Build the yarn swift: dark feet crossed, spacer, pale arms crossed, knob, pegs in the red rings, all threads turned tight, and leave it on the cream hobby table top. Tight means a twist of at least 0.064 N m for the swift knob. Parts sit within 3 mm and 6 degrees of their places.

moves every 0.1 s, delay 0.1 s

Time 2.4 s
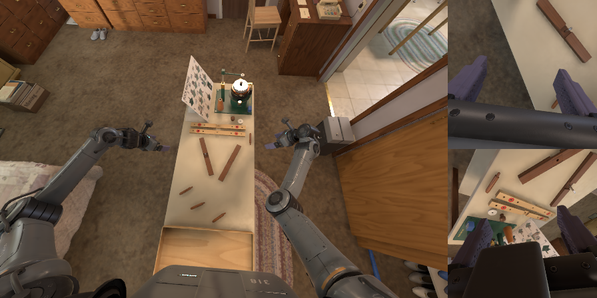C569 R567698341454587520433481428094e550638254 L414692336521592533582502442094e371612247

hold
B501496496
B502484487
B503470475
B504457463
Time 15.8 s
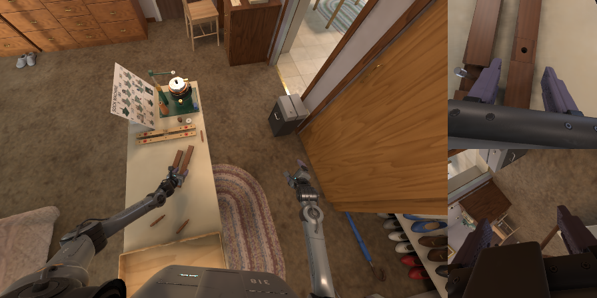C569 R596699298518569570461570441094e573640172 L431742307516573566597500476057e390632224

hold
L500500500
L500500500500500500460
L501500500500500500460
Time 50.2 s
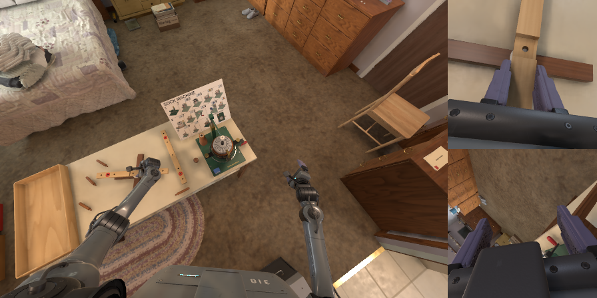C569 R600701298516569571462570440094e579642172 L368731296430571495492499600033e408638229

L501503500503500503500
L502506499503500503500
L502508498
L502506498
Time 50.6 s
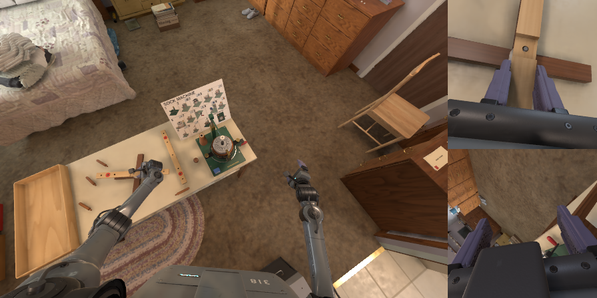C569 R600701298516569571462570440094e579642172 L369733296427568498492494599033e410638230

hold
hold
hold
L500502500498499499500
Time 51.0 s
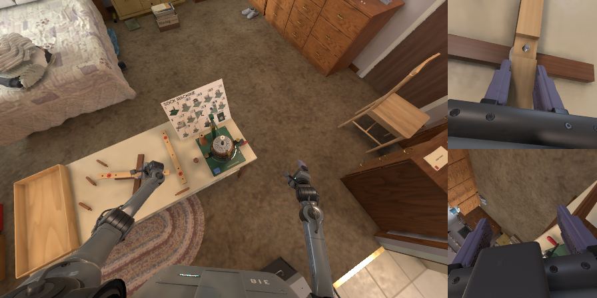C569 R600701298516569571462570440094e579642172 L369735296426568498492494599033e411639231

L500503500497499498500
L500503501497500497500
L500504500497500497500
L500506500498500498500
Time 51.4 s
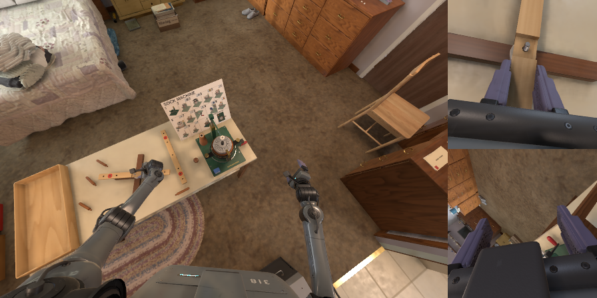C569 R600701298516569571462570440094e579642172 L369736296428570496491497600033e412638232

L501507500499500499500
L501505500
hold
hold
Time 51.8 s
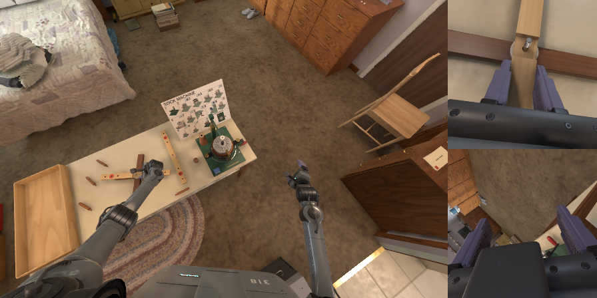C569 R600701298516569571462570440094e579642172 L369739296430571494491500600033e414638234

L500500500500500499519
hold
hold
hold
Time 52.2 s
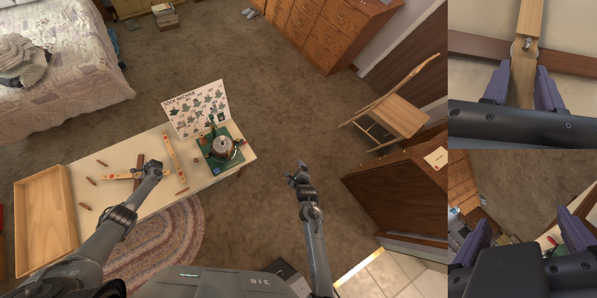C569 R600701298516569571462570440094e579642172 L369739296430572494491500600036e414638234

hold
hold
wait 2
L505488500
L511475502500502500500
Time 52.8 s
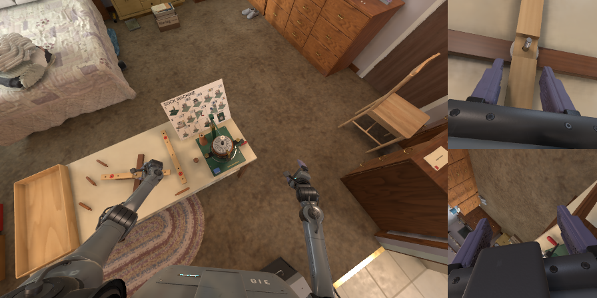C569 R600701298516569571462570440094e579642172 L370738296430572494491500600052e414638234

L520468507500509500500
L530466514500517500503
L539473521499525500500
L545483527499531500500
